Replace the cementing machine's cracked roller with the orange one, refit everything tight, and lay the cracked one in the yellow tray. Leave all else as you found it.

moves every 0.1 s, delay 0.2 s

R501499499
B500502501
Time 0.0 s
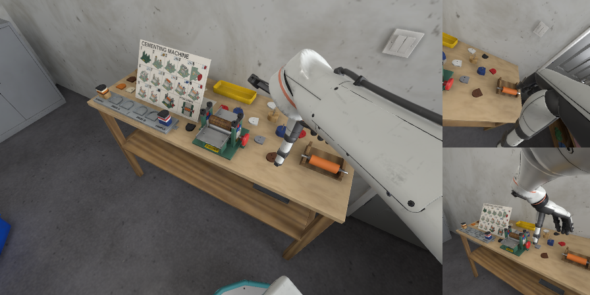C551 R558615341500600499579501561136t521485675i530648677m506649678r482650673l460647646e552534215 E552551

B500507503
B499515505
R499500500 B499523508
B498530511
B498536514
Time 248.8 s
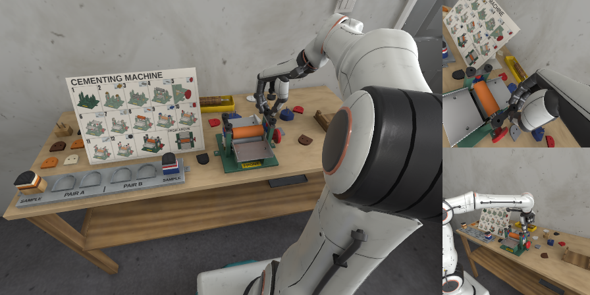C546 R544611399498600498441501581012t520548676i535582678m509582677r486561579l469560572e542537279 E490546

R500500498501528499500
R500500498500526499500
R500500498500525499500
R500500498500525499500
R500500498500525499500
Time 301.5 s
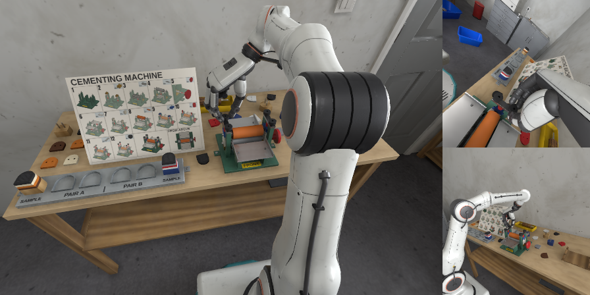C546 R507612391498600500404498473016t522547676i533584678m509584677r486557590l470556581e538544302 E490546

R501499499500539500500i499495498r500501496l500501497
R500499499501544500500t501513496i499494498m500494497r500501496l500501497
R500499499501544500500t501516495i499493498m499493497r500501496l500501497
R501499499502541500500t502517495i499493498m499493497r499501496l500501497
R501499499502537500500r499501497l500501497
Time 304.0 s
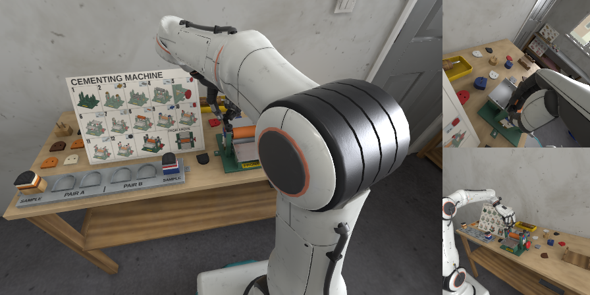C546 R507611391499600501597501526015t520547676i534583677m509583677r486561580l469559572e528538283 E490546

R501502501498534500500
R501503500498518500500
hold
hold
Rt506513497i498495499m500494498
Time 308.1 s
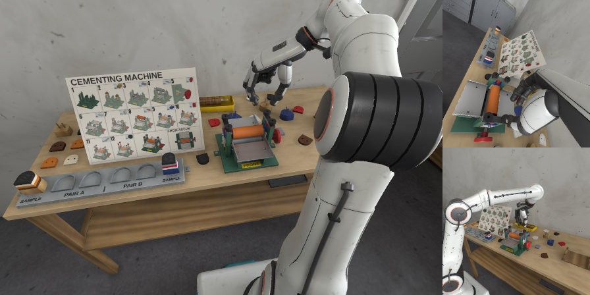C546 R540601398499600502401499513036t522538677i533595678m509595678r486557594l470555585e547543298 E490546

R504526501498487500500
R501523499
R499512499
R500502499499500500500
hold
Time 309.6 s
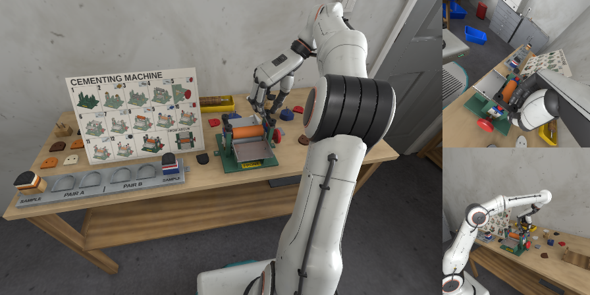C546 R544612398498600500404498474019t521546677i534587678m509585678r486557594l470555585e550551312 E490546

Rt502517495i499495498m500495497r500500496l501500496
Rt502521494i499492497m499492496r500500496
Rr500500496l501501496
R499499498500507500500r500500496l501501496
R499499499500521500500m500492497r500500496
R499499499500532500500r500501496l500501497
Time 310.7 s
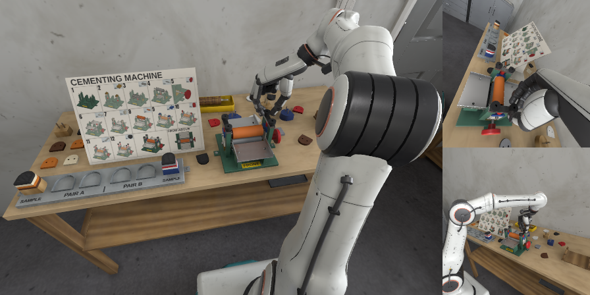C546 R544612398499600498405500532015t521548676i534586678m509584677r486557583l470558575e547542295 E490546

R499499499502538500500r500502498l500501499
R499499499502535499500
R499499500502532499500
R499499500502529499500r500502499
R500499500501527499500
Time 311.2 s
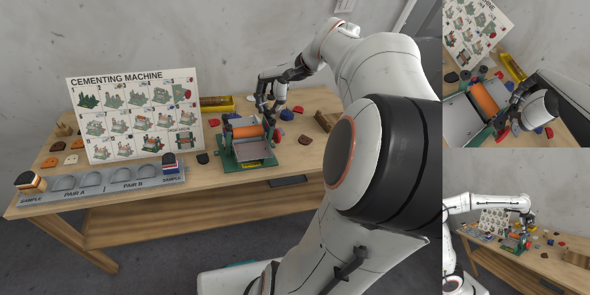C546 R544612398498600498451501587015t520548676i534585677m509585678r486560580l469559573e540536274 E490546

R500499500501526499500
R500499500501526499500t507519494
R500499501501525499500
R500499501500525499500
R500499501500526499500t510518495i498493498
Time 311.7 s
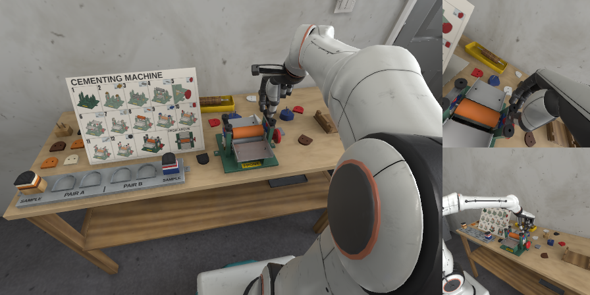C546 R544612398498600499499501600014t517549676i534584677m509585678r486561579l469559572e537536263 E490546

R500499501500527499500
R501499501500530499500
R501499501500532499500
R501499501499536499500
R502499501499542499500t511518495m500490496
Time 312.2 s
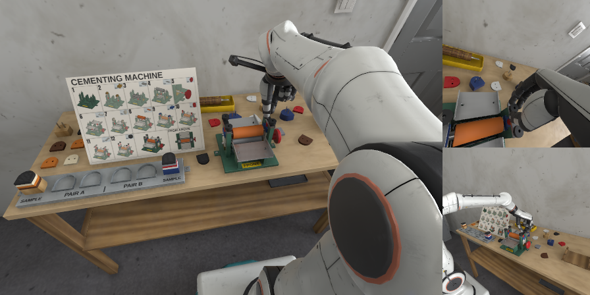C546 R544612398498600500547501588013t517549676i534583677m509585678r486561579l469559572e538536263 E490546

R503499500499547499500
R503499500498549499500t513519494m499490495
R501499501498549500500
R501499502498547499500t514520494m500497498
R501499502498544499500
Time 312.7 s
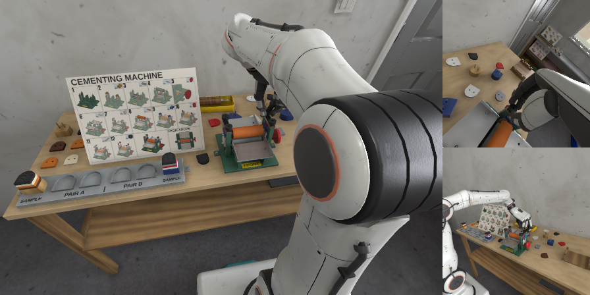C546 R544612398498600500596502530013t516548676i534584677m509581676r486561579l469559572e534537281 E490546

R501500501498529500500
R502501501498511500500
Rt514520494i498492497m499492497
hold
Rt511516496i498494498m499494498
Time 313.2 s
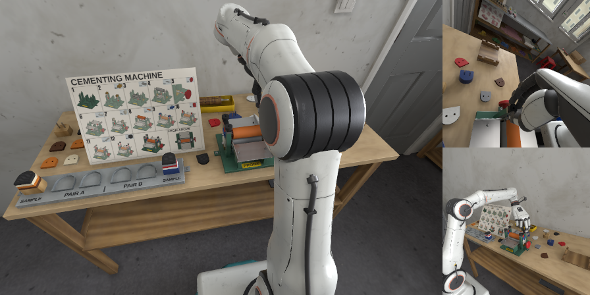C546 R544612398499600500596501471014t518548676i534584677m509584677r486561579l469559572e531544301 E490546

R502501501500501500500t504506499i499498500m500498500
Rt500499500i500501500m501501500
R502501500i500501500m501502500
Rt502498500i500502500m501503500
R502500500t502498500i500503500m500503500
R501497500500500500500t502495500i500505500m500506500r500499501l500499501
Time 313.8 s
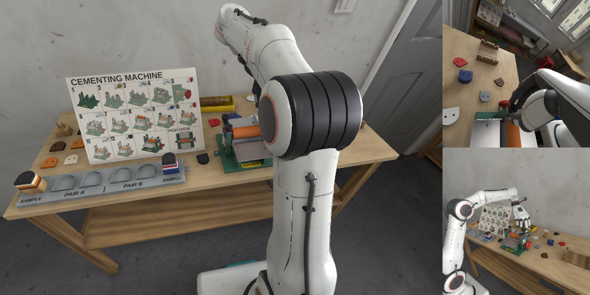C546 R544612398499600499595500470017t516546677i534585677m509584677r486561579l469559572e530544302 E490546

R501486499500496500500t504491499i500508500m500509500r500498506l501497504
R501475497500490500500t504493500m500507501r500498505l500498504
R501478495501477500500t503497500r500498509l501498507
R501490494501465499500r500500506l501499506
R501498493501459499500r499500505l501500504
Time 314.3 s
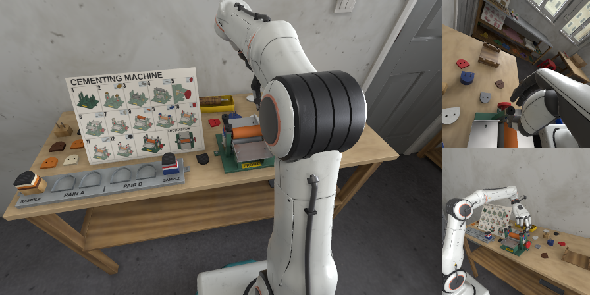C546 R544607398499600499597500477035t520537676i534594678m509594677r486559584l469557576e531543299 E490546

R501499493501456499500r500500503l501500502
R501499492502454499500l500500503
R500499491503453499500r500499502
R501499491503457500500r500499502l500500502
R501499493503464500500
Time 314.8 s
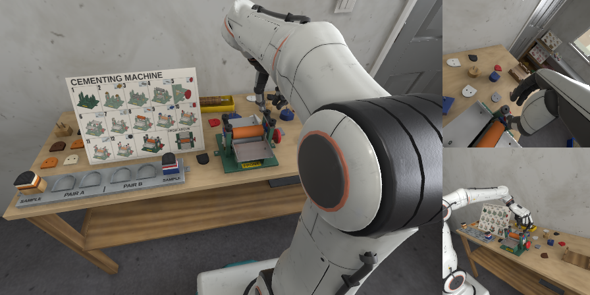C546 R545605395501600498586500550036t521537676i534595678m509595678r486558592l470556583e536536273 E490546

R501499494503468501500
R501500494503470501500
R502499495503474501500
R502499496502477501500
R502500496501477501500
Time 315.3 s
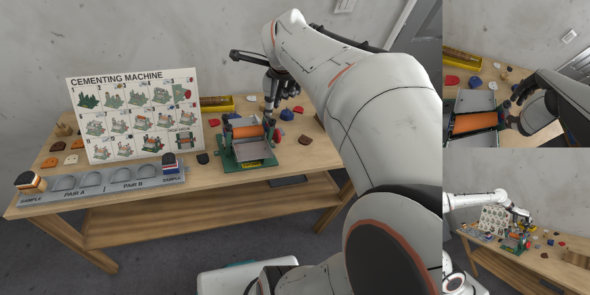C546 R545605392501600502534498594036t521537676i534595678m509595678r486557593l469556585e537536254 E490546

R502500496501477501500
R502500496501476501500
R501500496501476501500
R501500497501476501500
R502500497501475502500
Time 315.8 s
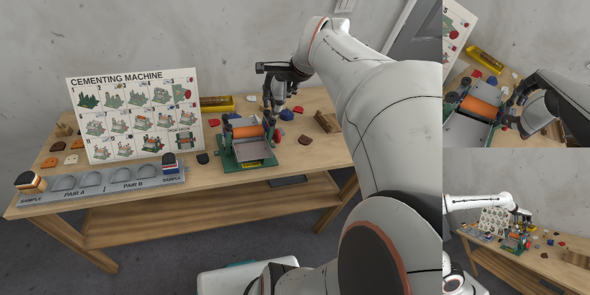C546 R546604390499600504490496599036t521537676i534595678m509595678r486557593l469556585e535536253 E490546

R502500497501473502500
R502501496501472502500
R501500496500470501500
R501500495500465501500
R502501495499462502500
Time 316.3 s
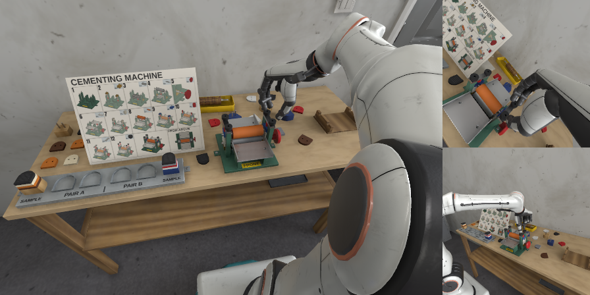C546 R546604388496600507440492580036t521537676i534595678m509595678r486557593l469556585e538536266 E490546

R502503495499459502500
R502505495498457502500
R501512496498467502500
R500521499497483502500
R499520499497494501500
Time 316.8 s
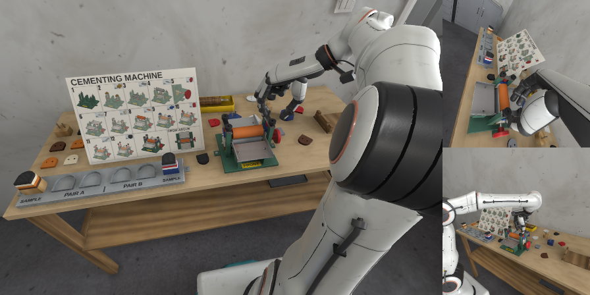C546 R547605386492600505404491525036t521537676i534595678m509595678r486557593l469556585e546538284 E490546

hold
R500501499
R500499499500500500500
Ri500501500
Rt500505500i500496500m500495500
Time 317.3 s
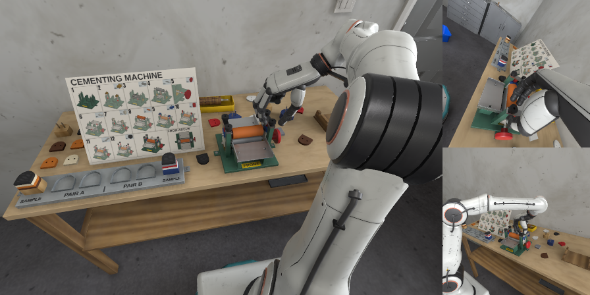C546 R547612385490599501401490510036t521537676i534595678m509595678r486557593l469556585e548540291 E490546

Ri500496500
Rm500495500
Rt500504500i500496500m500495500
Rm500495500
Rt500503500i500496500m500495500
Rt500499500i500496500m500495500
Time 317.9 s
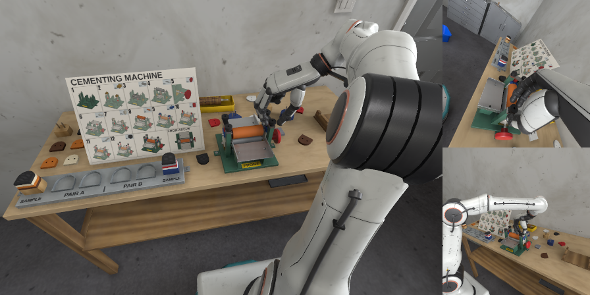C546 R547612385490599501401490510024t522543676i534590678m509588678r486557593l469556585e548540291 E490546

Ri500496500m500500499
Ri500496500m500501499
Ri500496500
Rt500501500i499500500m500499500
Rt500508498i499498499m500496499r500500498l501500498
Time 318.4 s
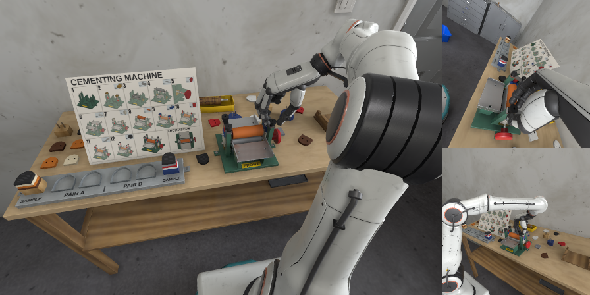C546 R546612385490599501401490510021t521543677i534584678m509586678r486557593l469556585e548540291 E490546

Rt501511497i499496498m499495498r500500496l501501496
Rt501508498i499497499m500496499r500500496
R500499499500512500500t501508498i499496499m500496498r500500496l501501496
R500499499500531500500t501510497i499495498m500495498r500500496l501501497
R500499498501543500500t501512497i499494498m499494498r500501496l501501497
R500499498501545500500t501513497i499493498m499493498r500501496l500501497
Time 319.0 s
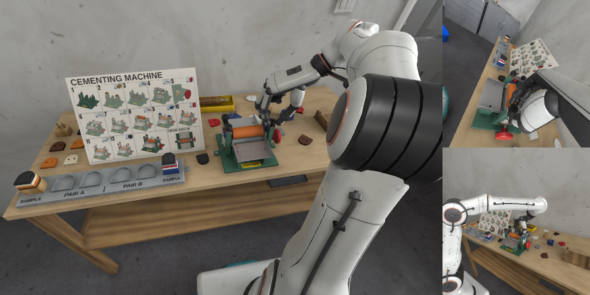C546 R546612385490599501402490516017t522545676i533584678m509585677r486557589l470557580e547540289 E490546

R500499498501542500500t501516496i499492498m499492497r500501496l500500497
R499499498502538499500r499501496l500500497
R499499499502535499500t503517495i498492497m500491496r499501496l500501497
R499499499502531499500i498492497r499501497l500501497
R500499499501526499500
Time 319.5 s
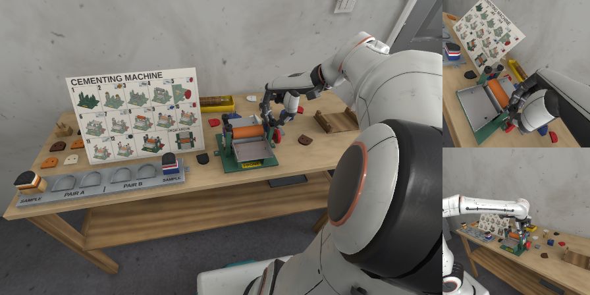C546 R547612385493600505441491580015t519547676i534583678m508584677r486558583l470558575e537536263 E490546

R500499499501523499500r500502499
R500499500501522498500
R500499500501522498500
R500499500501521499500t506516496
R500499500500520500500
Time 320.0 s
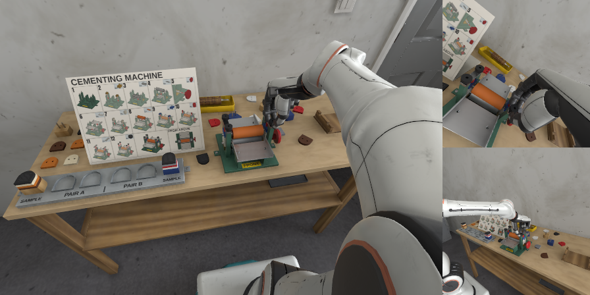C546 R546612385497600508486492599014t519548676i534582677m509584677r486560580l469559572e533537248 E490546

R500499500500520500500
R500499500500521499500
R500499500500522499500t509516496m499490496
R501499500500523499500
R501499500500525499500
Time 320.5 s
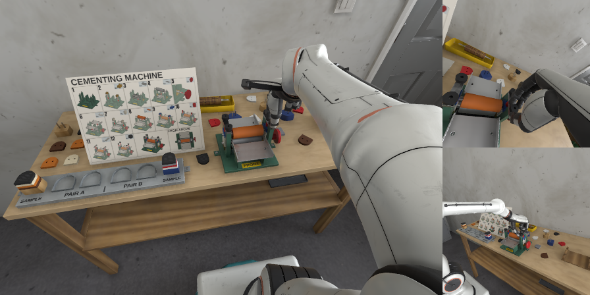C546 R546612385500600508524492597014t517548676i534582677m509585678r486560580l469559572e536538244 E490546

R501499500499526500500
R502499500499531500500t510515495
R502499501499540499500
R502499501499545499500
R502499500499546500500t512516495m500489495
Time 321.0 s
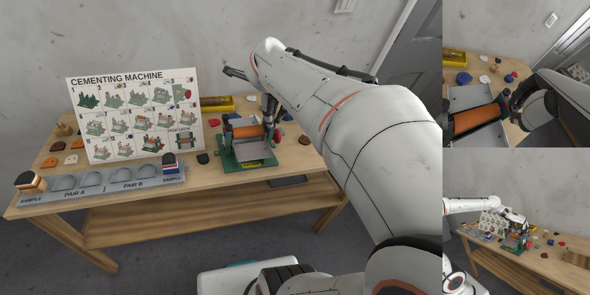C546 R546612385504600506566493575013t517548676i534582677m508585678r486560580l469559572e539537250 E490546

R502499500498547500500
R500500502498548500500t514518495i498491497m500494497
R501500502497547500500
R502500501497545501500
R501501500498538501500
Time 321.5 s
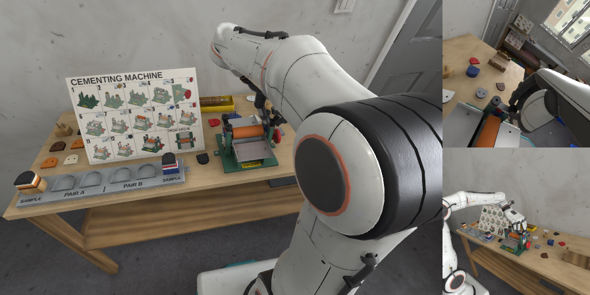C546 R546612385508600501600492500014t521546676i534582677m508582677r486560580l469559572e534537279 E490546

R501501501498521500500
hold
R501501499499501501500t504517495i497493498m500490496
hold
R500501498
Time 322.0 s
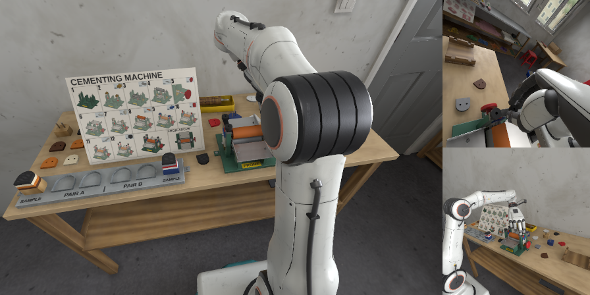C546 R546612385507600495587491451014t524547676i534581677m508584677r486560580l469559572e531543298 E490546

R500502498t503510497i499496498m500494497
Rt501502500i500499500m500499500
Rt500499500i500501500m500501500
Rt500499500i500501500m500501500
Rt500498500i500502500m500502500
Ri500502500m500503500
R500494499t500493500i500510500m500509500r500499502l500499502
R501479499t499491500i500514500m500509500r500499505l500499505
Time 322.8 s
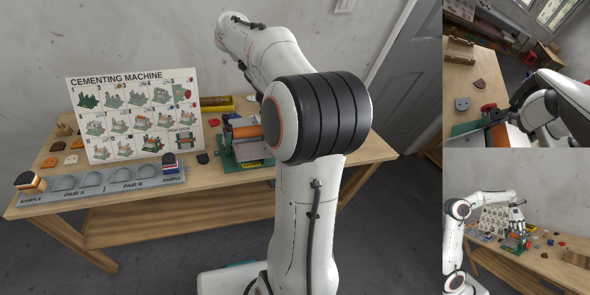C546 R546612385507600495587492451019t524544676i533583678m509586677r486560580l469559572e531543299 E490546

R505469497500494500500t498494500i500510500r500496507l501496506
R513471492500479501500r500498508l501498507
R520477488501466501500r500500506l500500505
R523484486501461502500r500501505l501500505
R523489487501461502500r500500503
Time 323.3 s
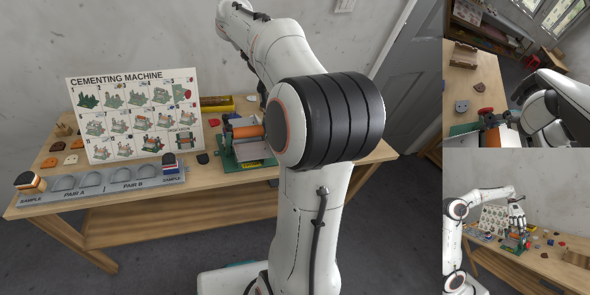C546 R549602384507600495593492463038t522536677i533596678m509596678r486557587l469555579e532540292 E490546

R525491486501460501500r500500503l501500502
R525491485502459501500r500499502l500500501
R523492486502461501500
R521492488502464501500
R519493490502467501500
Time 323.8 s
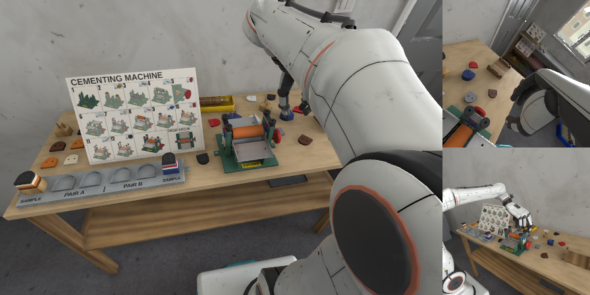C546 R562596377503600500590497543038t522536677i533596678m509596678r486557594l470556584e538537252 E490546

R518494490501471501500
R516494491501475500500
R515494493502477500500
R515495493501477500500
R515496493501477500500
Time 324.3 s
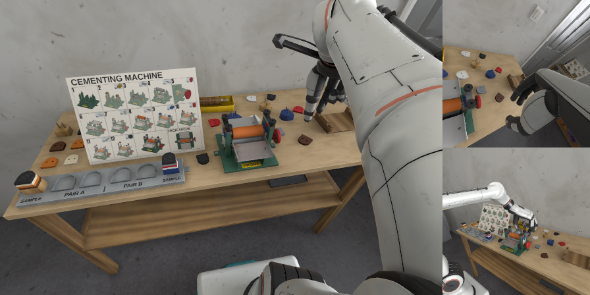C546 R571594373500600500557500582038t522536677i533596678m509596678r486557594l470555585e532539242 E490546

R515496493500477501500
R515495493500478501500
R514495494500478500500
R515495493500476500500
R515495493499475501500
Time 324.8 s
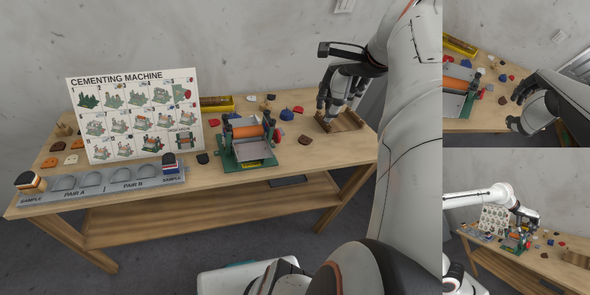C546 R578591369499600501517499599038t522536677i533596678m509596678r486557594l470555585e526538246 E490546

R512496495499481501500
R506499498
hold
hold
R500500500500500500500
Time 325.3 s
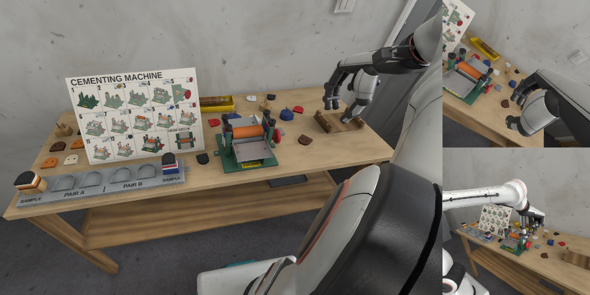C546 R584589366499600501482499598038t522536677i533596678m509596678r486557594l470555585e530537256 E490546

hold
hold
hold
hold
hold
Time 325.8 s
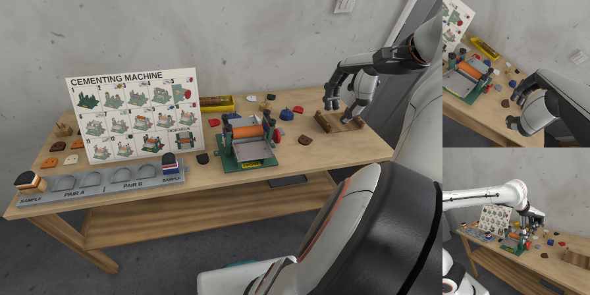C546 R585589367499600501482499598038t522536677i533596678m509596678r486557594l470555585e530536256 E490546

hold
hold
hold
hold
hold
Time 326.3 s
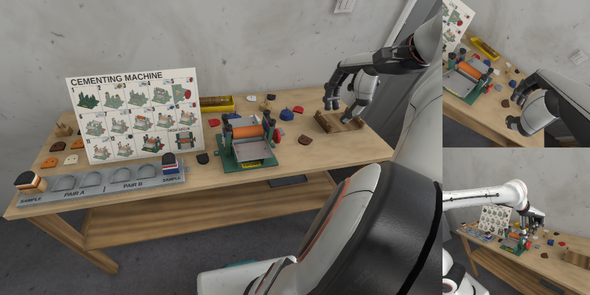C546 R585589367499600501482499598038t522536677i533596678m509596678r486557594l470555585e530536256 E490546

done
